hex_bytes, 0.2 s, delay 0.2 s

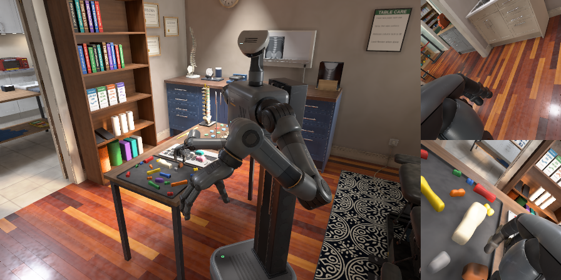R -203 782 1494, -4 100 2, -79 -4 62, 24, tips 17 18 124, 26 74 125, 6 44 75, -13 40 66. L -16 434 575, 0 100 0, 95 0 32, 96, tips 17 13 122, 29 -106 123, 6 -107 125, -18 -107 121. Base. Camera 833, 0 39 92, 100 1 0

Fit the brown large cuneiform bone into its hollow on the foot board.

7F37FA8A8800800800D6E80181F8007F77D3800800800800800800800800800800800800800000800800800800800800800800800800800800800800800
